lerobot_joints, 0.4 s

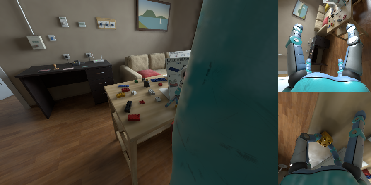R joints -40 77 -6 100 71 -48 51, 138 -607 20, 0 -1 -100, 64 -77 1, 25, tips 0 -19 122, 87 0 116, 0 19 122, -87 0 116. L joints 26 47 18 100 -61 93 -150, 420 310 452, 13 -96 -26, -96 -7 -26, 126, tips 0 73 123, 73 0 123, 0 -73 123, -73 0 123. Torso joints 526. Base. Head -60 30. Camera 121 -78 384, 44 -75 -50, -86 -51 0
{"right_j1.pos": -39.7, "right_j2.pos": 76.6, "right_j3.pos": -6.0, "right_j4.pos": 99.7, "right_j5.pos": 71.2, "right_j6.pos": -48.4, "right_j7.pos": 50.8, "right_grip.pos": 20, "right_thumb_x.pos": 0.0, "right_thumb_y.pos": -19.3, "right_thumb_z.pos": 121.9, "right_index_x.pos": 87.3, "right_index_y.pos": 0.0, "right_index_z.pos": 115.9, "right_middle_x.pos": 0.0, "right_middle_y.pos": 19.1, "right_middle_z.pos": 122.0, "right_ring_x.pos": -86.6, "right_ring_y.pos": 0.0, "right_ring_z.pos": 116.4, "left_j1.pos": 26.4, "left_j2.pos": 47.3, "left_j3.pos": 17.8, "left_j4.pos": 100.2, "left_j5.pos": -60.5, "left_j6.pos": 92.7, "left_j7.pos": -149.6, "left_grip.pos": 100, "left_thumb_x.pos": 0.0, "left_thumb_y.pos": 72.7, "left_thumb_z.pos": 123.1, "left_index_x.pos": 72.8, "left_index_y.pos": 0.0, "left_index_z.pos": 123.1, "left_middle_x.pos": 0.0, "left_middle_y.pos": -72.8, "left_middle_z.pos": 123.1, "left_ring_x.pos": -72.8, "left_ring_y.pos": 0.0, "left_ring_z.pos": 123.1, "t1.pos": 525.9, "forward.pos": 0.0, "left.pos": 0.0, "turn_left.pos": 0.0, "pan.pos": -59.7, "tilt.pos": 30.3}

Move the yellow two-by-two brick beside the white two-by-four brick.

{"right_j1.pos": -42.5, "right_j2.pos": 79.0, "right_j3.pos": -3.1, "right_j4.pos": 102.3, "right_j5.pos": 72.7, "right_j6.pos": -48.7, "right_j7.pos": 52.0, "right_grip.pos": 8, "right_thumb_x.pos": 0.0, "right_thumb_y.pos": 6.1, "right_thumb_z.pos": 106.3, "right_index_x.pos": 78.7, "right_index_y.pos": 0.0, "right_index_z.pos": 120.2, "right_middle_x.pos": 0.0, "right_middle_y.pos": -14.8, "right_middle_z.pos": 97.2, "right_ring_x.pos": -85.6, "right_ring_y.pos": 0.0, "right_ring_z.pos": 117.7, "left_j1.pos": 26.4, "left_j2.pos": 47.3, "left_j3.pos": 17.8, "left_j4.pos": 100.2, "left_j5.pos": -60.5, "left_j6.pos": 92.8, "left_j7.pos": -149.6, "left_grip.pos": 100, "left_thumb_x.pos": 0.0, "left_thumb_y.pos": 72.7, "left_thumb_z.pos": 123.1, "left_index_x.pos": 72.8, "left_index_y.pos": 0.0, "left_index_z.pos": 123.1, "left_middle_x.pos": 0.0, "left_middle_y.pos": -72.8, "left_middle_z.pos": 123.1, "left_ring_x.pos": -72.8, "left_ring_y.pos": 0.0, "left_ring_z.pos": 123.1, "t1.pos": 526.0, "forward.pos": 0.0, "left.pos": 0.0, "turn_left.pos": 0.0, "pan.pos": -59.6, "tilt.pos": 30.2}
